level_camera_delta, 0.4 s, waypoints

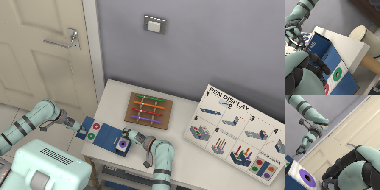R -24 1590 628, -54 77 35, -64 -64 43, 0, tips 12 35 104, 18 43 105, 3 41 105. L -224 1649 669, 23 97 9, -90 18 39, 28, tips 13 -11 91, 13 -67 92, 5 -37 62. Base. Camera 1678, 3 89 46, 100 -3 0

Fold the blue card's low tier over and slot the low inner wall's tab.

R502513499t501511495i499493497m501497498 L500500500500500499499t500500500i500500500m500500500 B500500500
